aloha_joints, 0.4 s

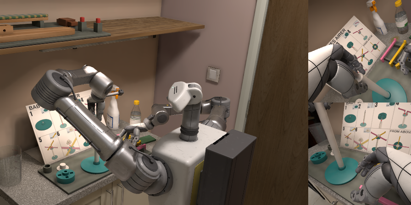R joints 38 84 -42 124 -94 33 -127, 488 -174 95, -10 64 -76, 99 15 0, 44, tips 14 21 134, 26 81 135, 6 81 135, -11 43 71. L joints 123 47 -96 99 -83 54 -127, 557 -50 257, -1 -1 -100, -88 47 0, 20, tips 15 -32 134, 25 -67 135, 6 -68 135, -11 -47 60. Torso joints 637. Base. Camera -482 1005 922, 53 -77 -36, -80 -59 8
[2.148, 0.823, -1.674, 1.734, -1.450, 0.939, -2.213, 0.19, 0.015, -0.032, 0.134, 0.025, -0.067, 0.135, 0.006, -0.068, 0.135, -0.011, -0.047, 0.060, 0.671, 1.469, -0.741, 2.171, -1.636, 0.579, -2.208, 0.42, 0.014, 0.021, 0.134, 0.026, 0.081, 0.135, 0.006, 0.081, 0.135, -0.011, 0.043, 0.071, 0.637, 0.000, 0.000, 0.000]

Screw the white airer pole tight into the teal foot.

[2.352, 0.602, -1.847, 1.628, -1.405, 1.275, -1.447, 0.27, 0.014, -0.028, 0.133, 0.025, -0.071, 0.135, 0.006, -0.073, 0.135, -0.011, -0.045, 0.066, 0.674, 1.468, -0.741, 2.171, -1.637, 0.582, -2.205, 0.42, 0.014, 0.021, 0.134, 0.026, 0.081, 0.135, 0.006, 0.082, 0.135, -0.011, 0.043, 0.072, 0.636, 0.000, 0.000, 0.000]
